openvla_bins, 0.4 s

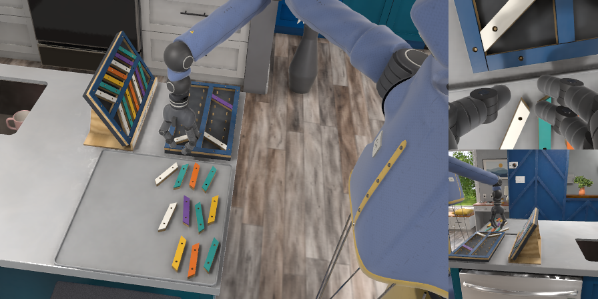R -156 -16 1712, -5 73 68, 95 25 -20, 26, tips 0 -25 177, 15 24 178, -15 24 178. Base. Camera 2149, 6 -74 -67

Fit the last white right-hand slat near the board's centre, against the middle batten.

105 165 92 125 163 162 44 128 128 128 128 128 128 128 128 128 128 128 128
